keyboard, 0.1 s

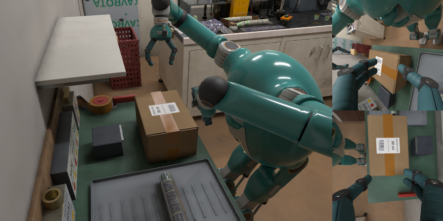R -24 435 1015, -1 95 -31, -96 -9 -25, 69, tips 0 -44 145, 12 43 147, -12 43 147. L 111 455 696, 1 67 75, 25 72 -65, 45, tips 0 31 146, 12 -30 146, -12 -30 147. Base. Camera 727, 0 56 83, 100 0 0

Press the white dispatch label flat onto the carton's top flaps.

L> r1 s1
